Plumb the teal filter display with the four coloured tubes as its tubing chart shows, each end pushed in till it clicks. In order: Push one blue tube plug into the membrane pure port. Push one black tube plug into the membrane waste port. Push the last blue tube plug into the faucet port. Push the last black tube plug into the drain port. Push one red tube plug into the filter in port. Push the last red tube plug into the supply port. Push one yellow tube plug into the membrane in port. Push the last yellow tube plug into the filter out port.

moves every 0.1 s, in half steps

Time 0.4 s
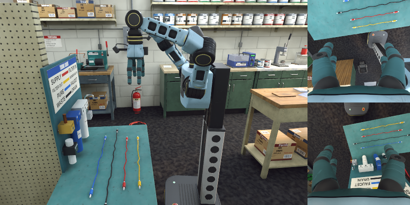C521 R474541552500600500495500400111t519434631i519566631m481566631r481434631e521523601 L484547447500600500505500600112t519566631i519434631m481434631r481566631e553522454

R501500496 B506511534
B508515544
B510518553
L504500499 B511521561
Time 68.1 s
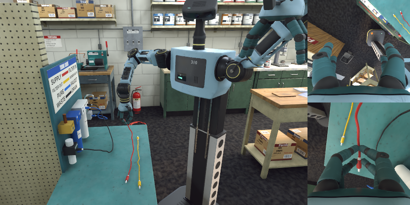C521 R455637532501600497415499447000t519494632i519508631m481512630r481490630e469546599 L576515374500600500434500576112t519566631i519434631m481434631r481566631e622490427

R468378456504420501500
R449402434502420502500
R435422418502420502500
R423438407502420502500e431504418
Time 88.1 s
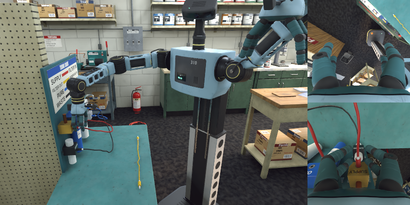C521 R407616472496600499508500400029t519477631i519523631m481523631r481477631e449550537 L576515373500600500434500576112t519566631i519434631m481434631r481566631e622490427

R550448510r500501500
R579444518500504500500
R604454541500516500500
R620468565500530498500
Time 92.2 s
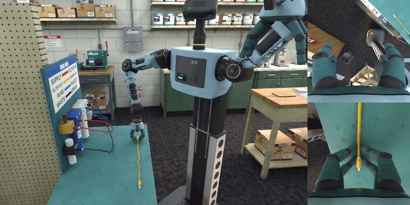C521 R473675535500600496401500490006t519489631i519512631m481515632r481486632e460562584 L576515373500600500434500576112t519566631i519434631m481434631r481566631e622490427

Rt500505500i500495500m500498500r500501500
Rt500505500i500495500m500499499
Rt500506500i500494500
Rt500507499i500493499
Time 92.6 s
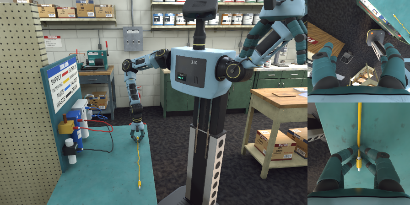C521 R473675535500600497401500490001t519492632i519510632m481515632r481487632e460562584 L576515373500600500434500576112t519566631i519434631m481434631r481566631e622490427

Rt500504499i500494499
Rt500515492i500479489m500481492r500519492
Rt500526484i500464475m500465480r500534479
Rt500533475i500455460m500456466r500543465
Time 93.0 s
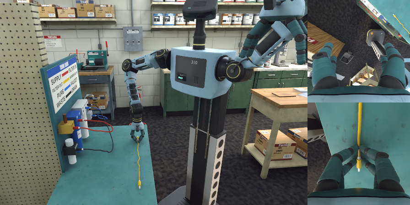C521 R473675535500600496401500490000t519493632i519509632m481513631r481489631e460562584 L576515373500600500434500576112t519566631i519434631m481434631r481566631e622490427

Rt500533476m500457467r500542466
Ri500456462
Rr500541467
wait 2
R500486502
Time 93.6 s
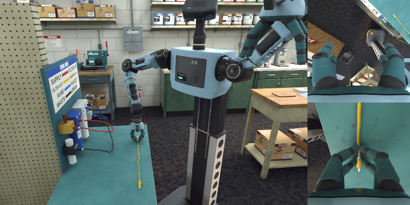C521 R473675535500600496401500490000t519494632i519508632m481512631r481490630e460562584 L576515373500600500434500576112t519566631i519434631m481434631r481566631e622490427

R500464502500498500500
R498430502500488500500
R496402501500476500500
R481380496500462500500
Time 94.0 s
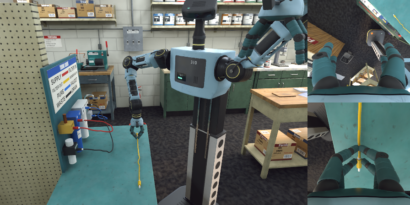C521 R473668535500600496401500486000t519495632i519507632m481512631r481490630e462556590 L575515373500600500434500576112t519566631i519434631m481434631r481566631e622490427

R462366491502448500500t500529478
R446364489502436500500
R436366490502428500500
R428378491502424500500
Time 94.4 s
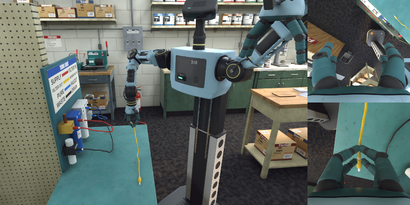C521 R464643533501600497412500452000t519497630i519507632m481512631r481489630e469547599 L576515374500600500434500576112t519566631i519434631m481434631r481566631e622490427

R425390494502420500500
R423404496502420502500t499528480
R423414498502420502500
R411424498502420502500
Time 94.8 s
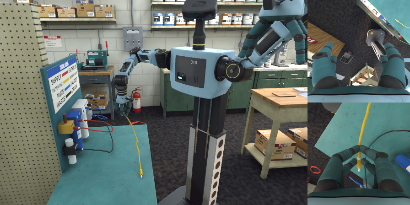C521 R453627532502600498439500421000t519498630i519507632m481512631r481489630e472544601 L575515373500600500434500576112t519566631i519434631m481434631r481566631e622490427

R396432494500420502500
R378440490500424502500
R367450487500428502500
R367476489500438502500
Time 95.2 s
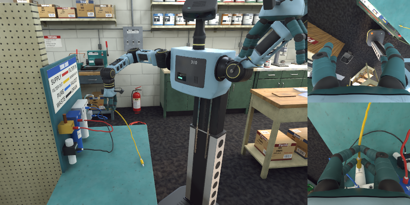C521 R431615531501600499486500401000t519498630i519507632m481512631r481489630e466544596 L575515374500600500434500576112t519566631i519434631m481434631r481566631e622490427

R380504492501450504500
R404522494501468504500e459508451
R433528497
R461518497501494504500
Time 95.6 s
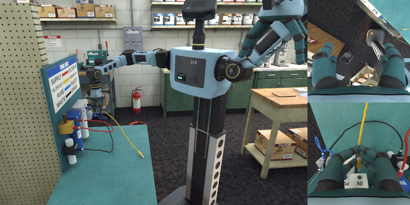C521 R413617529501600500509500400000t519498629i519507632m481512631r481489630e459546588 L575515374500600500434500576112t519566631i519434631m481434631r481566631e622490427

R484510500
Rt500527480
hold
hold
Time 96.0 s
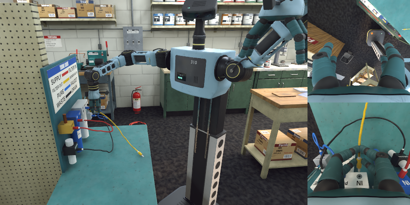C521 R410619529500600500510500401000t519498629i519507632m481512631r481489630e458546586 L576515374500600500434500576112t519566631i519434631m481434631r481566631e622490427

hold
hold
R494496501499500496500
R488494500501500492500
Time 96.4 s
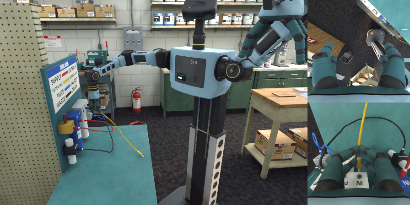C521 R410619529501600500510500400000t519498629i519507632m481512631r481489630e458546586 L575515374500600500434500576112t519566631i519434631m481434631r481566631e622490427

R479492497502500488500
R477492497502500486500
R477494497501498490500
R482496498
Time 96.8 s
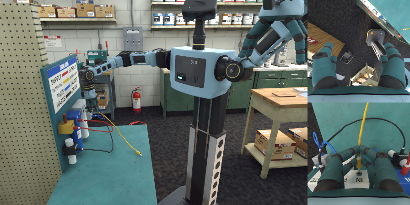C521 R406618528508600501510500401000t519498629i519507632m481512631r481489630e455547581 L575515373500600500434500576112t519566631i519434631m481434631r481566631e622490427

R486498500500500498500
R488498500
R490498501
R490498499
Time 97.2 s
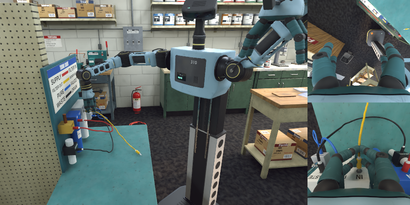C521 R404617528510600501510500401000t519498629i519507632m481512631r481490630e454548578 L576514374500600500434500576112t519566631i519434631m481434631r481566631e622490427

hold
hold
hold
R490500501
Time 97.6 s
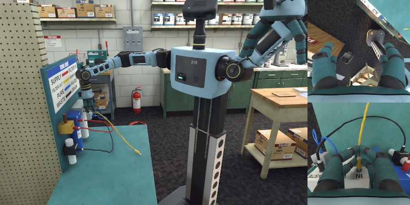C521 R403617528510600501510500401000t519498629i519507632m481512631r481489630e454548577 L576515374500600500434500576112t519566631i519434631m481434631r481566631e622490427

R482500500
R476500499
R475500497m500458467
R476500499
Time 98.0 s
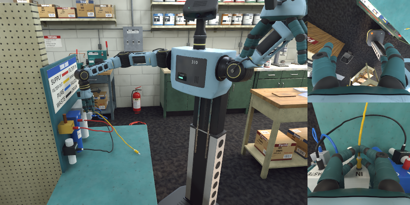C521 R401617528510599501510500401000t519498629i519507632m481512631r481489630e453548575 L577515374500600500434500576112t519566631i519434631m481434631r481566631e622490427

R476500499
hold
hold
R484502500
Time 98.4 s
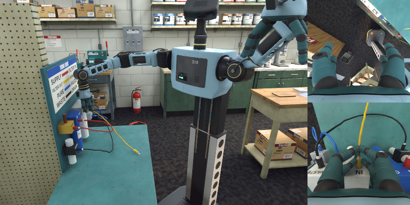C521 R400617528510599501510500401000t519498629i519507632m481512631r481489630e452548574 L577515374500600500434500576112t519566631i519434631m481434631r481566631e622490427

hold
hold
R494502501
R504502501
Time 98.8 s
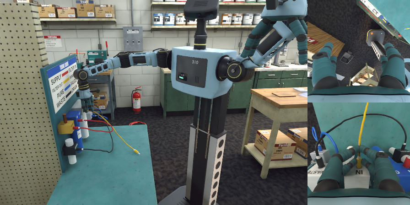C521 R400617528510599501511500401000t519498629i519507632m481512631r481489630e452548574 L577515374500600500434500576112t519566631i519434631m481434631r481566631e622489427

R506502501
R506502501
R506500501
R506500501
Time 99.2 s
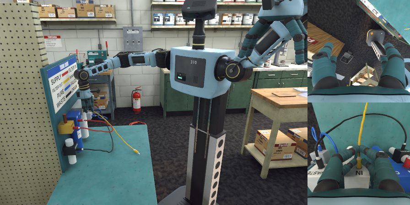C521 R401617528509600501510500401000t519498629i519507632m481512631r481489630e453548576 L575515374500600500434500576112t519566631i519434631m481434631r481566631e622489427

hold
hold
R502498502
hold
hold
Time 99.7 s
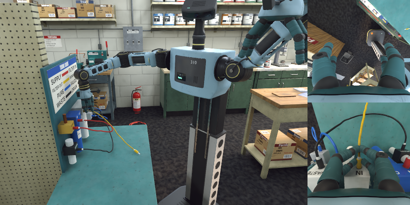C521 R401617528509600501510500401000t519498629i519507632m481512631r481489630e453548576 L575515374500600500434500576112t519566631i519434631m481434631r481566631e622490427

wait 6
Rt500523484i500462469m500462473r500537473
R504500501t500506495i500482487m500480489r500519489
Rt500486501i500507498m500502499r500496499
Rt500481502i500516500m500510501r500489501
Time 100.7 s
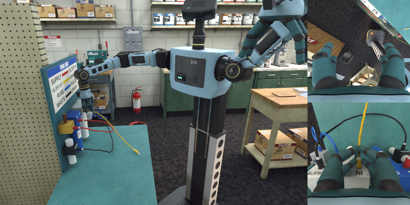C521 R401617528509600501510500401000t519494629i519506630m481513631r481488630e453548576 L575515374500600500434500576112t519566631i519434631m481434631r481566631e622490427

Rm500511501r500488501
Rm500510501r500489501
Rt500497500m500504500r500495500
Ri500502500m500500499r500499500
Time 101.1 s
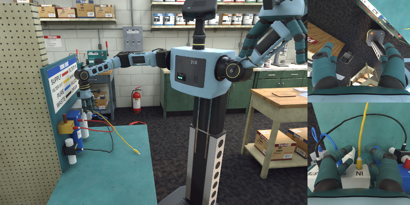C521 R401617528509600501510500401027t519478631i519522631m481524631r481477631e453548576 L575515374500600500434500576112t519566631i519434631m481434631r481566631e622490427

Rm500499500r500501500
Rm500499500
R500498500
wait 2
R502496500
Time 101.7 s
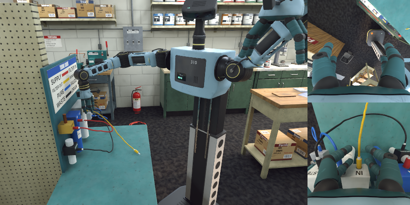C521 R401617528509600501510500401027t519478631i519522631m481522631r481478631e453548576 L575515374500600500434500576112t519566631i519434631m481434631r481566631e622490427

R506486501
R512468502
R535454503
R565444505
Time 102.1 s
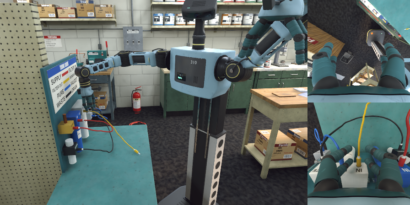C521 R404612528509600501510500401027t519478631i519522631m481522631r481478631e454547578 L575515374500600500434500576112t519566631i519434631m481434631r481566631e622490427

R595456502500486500500
R612476493500464502500
R613502485500444500500
R602520480500430500500
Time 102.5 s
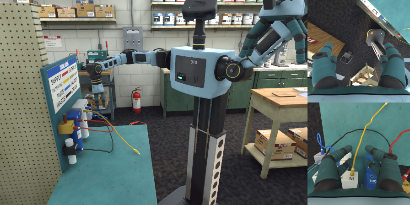C521 R421609527507600503532500405027t519478631i519522631m481522631r481478631e459545588 L576514374500600500434500576112t519566631i519434631m481434631r481566631e622490427

R588530478498424500500
R578534478498422500500
R570532479498422500500
R566530481498422500500
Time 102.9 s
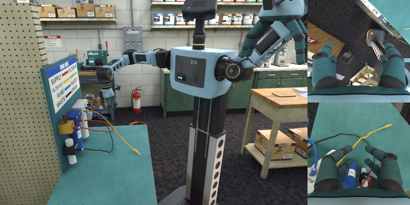C521 R434614523504600505571501429027t519478631i519522631m481522631r481478631e461546590 L575515373500600500434500576112t519566631i519434631m481434631r481566631e622490427

R562528482498422500500
R560528480498424500500
R556528479498424500500
R555528477498424500500
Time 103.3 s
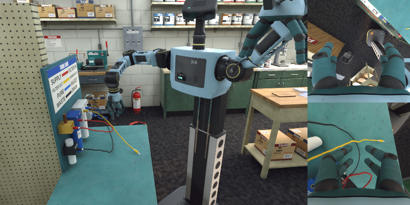C521 R443619520501600505593501463027t519478631i519522631m481522631r481478631e461547589 L576515374500600500434500576112t519566631i519434631m481434631r481566631e622490427

R555530477496422501500
R555530477496422499500
R553532475496422499500e487508481
R555532473498424498500e482506474
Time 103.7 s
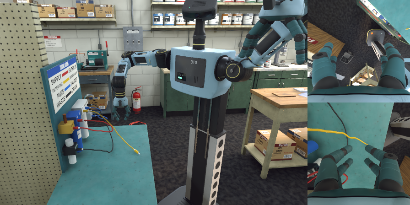C521 R453625515499600503599500515027t519478631i519522631m481522631r481478631e459549587 L576515374500600500434500576112t519566631i519434631m481434631r481566631e622490427

R555536471498424500500
R556540468498424498500
R554552469496422499500
R551566471496422499500
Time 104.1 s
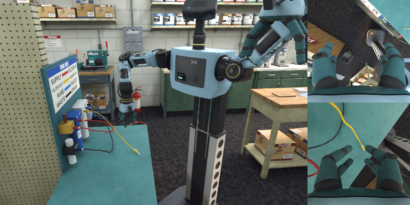C521 R463633509499600502581500558028t519478631i519522631m481522631r481478631e456551581 L576515373500600500434500576112t519566631i519434631m481434631r481566631e622490427

R541580474496430499500
R530592480498440498500
R519590487498458498500
R509578495
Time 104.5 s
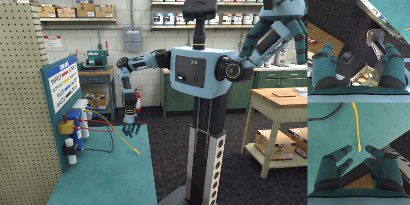C521 R467646505500600501559500581028t519478631i519522631m481522631r481478631e453558572 L576515373500600500434500576112t519566631i519434631m481434631r481566631e622490427

R504554499498492500500
R502528502
hold
hold
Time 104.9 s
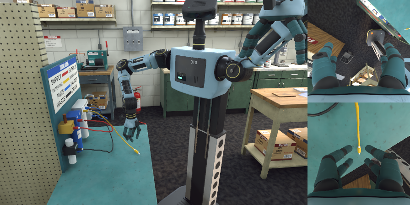C521 R468653505500600500556500583028t519478631i519522631m481522631r481478631e453561570 L576515373500600500434500576112t519566631i519434631m481434631r481566631e622490427

hold
R500502502500500502500
R504510499505500509500
R510520497513498519500
R517532494522498531500
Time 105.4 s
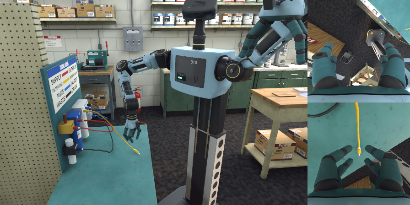C521 R468655505495600503556500583028t519478631i519522631m481522631r481478631e453563568 L576515374500600500434500576112t519566631i519434631m481434631r481566631e622490427

R519540491527498539500
R519548491525500539500e505552400
R513554494518500532500
R508550499511500521500
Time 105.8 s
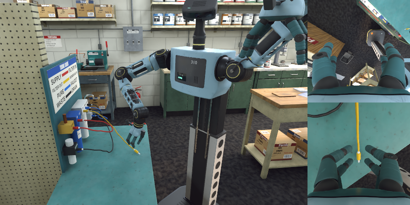C521 R470662504477596516555499583028t519478631i519522631m481522631r481478631e454571552 L576515373500600500434500576112t519566631i519434631m481434631r481566631e622490427

R501542504
hold
R499512504
hold
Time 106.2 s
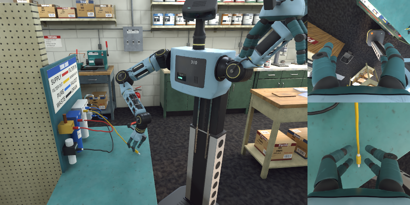C521 R470668504471594519555500583028t519478631i519522631m481522631r481478631e455575549 L576515373500600500434500576112t519566631i519434631m481434631r481566631e622490427

hold
hold
R499508504502498502500
R497516506t500505500i500495500m500495500r500505500
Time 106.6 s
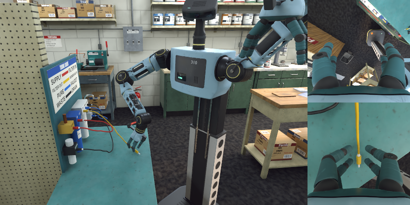C521 R470669504470594519555500583028t519478631i519522631m481522631r481478631e455575548 L576515373500600500434500576112t519566631i519434631m481434631r481566631e622490427

R495520507
R495518507t500505500i500495500m500495500r500505500
Rt500503499i500496499m500495499r500505499
Rt500509497i500487495m500486495r500514495
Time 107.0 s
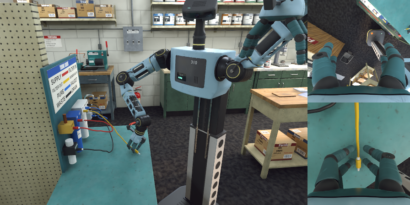C521 R469672505470593520555500584018t519483631i519518631m481518631r481482631e456576548 L576515373500600500434500576112t519566631i519434631m481434631r481566631e622490427

Rt500501500i500499500m500499500r500501500
Rt500503501i500498501m500501501r500499501
Rt500501501i500500502m500503501r500497501
Rt500504501
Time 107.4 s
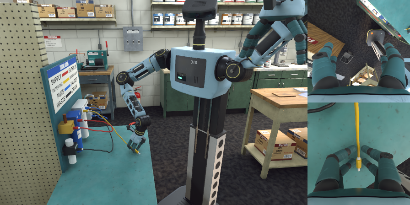C521 R469672505470593520555500584009t519488631i519513631m481515631r481485631e456576548 L576515373500600500434500576112t519566631i519434631m481434631r481566631e622490427

Rt500505500i500496500
Rt500504500i500496500
Rt500505500i500496500
Rt500506500i500495500
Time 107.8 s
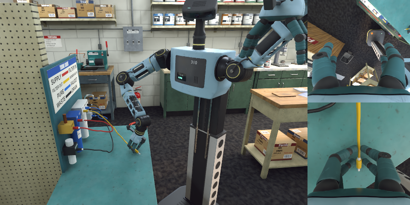C521 R469672505470593520555500584004t519491632i519511631m481516631r481484631e456576548 L576515373500600500434500576112t519566631i519434631m481434631r481566631e622490427

Rt500507499i500494500
Rt500504499i500496499m500499500r500502500
Rt500516492i500478489m500480492r500520492
Rt500527483i500463475m500465480r500535480
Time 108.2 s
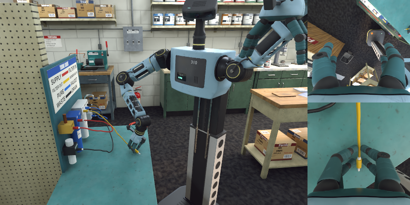C521 R469672505470593520555500584002t519492633i519511632m481514630r481487630e456576548 L576515373500600500434500576112t519566631i519434631m481434631r481566631e622490427

Rt500534475i500455462m500458469r500541469
hold
hold
hold
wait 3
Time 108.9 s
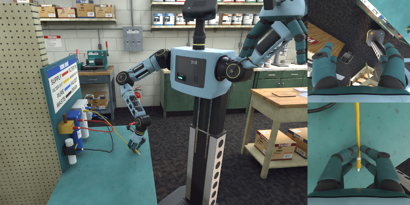C521 R469672505470593520555500584001t519493632i519510632m481512630r481489630e456576548 L576515373500600500434500576112t519566631i519434631m481434631r481566631e622490427

hold
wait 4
R500482502
R500460502500504500500
R501428504498518498500
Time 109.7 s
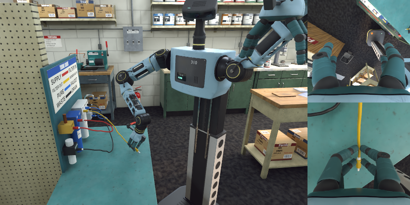C521 R469668505470593520556500583001t519493632i519510632m481512630r481489630e455575549 L576515373500600500434500576112t519566631i519434631m481434631r481566631e622490427

R503404506497534496500
R501388508495554495500
R501382510493568493500t500533476
R497384510491576493500
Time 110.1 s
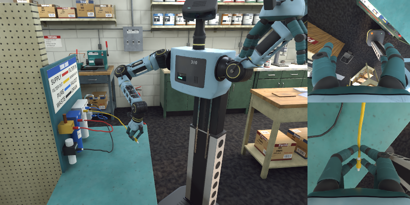C521 R470649506480595524579501561001t519493632i519510632m481511630r481489630e452568556 L576515373500600500434500576112t519566631i519434631m481434631r481566631e622490427

R491390511491578493500
R483400512491580493500
R473408512491580495500
R461418511490580497500
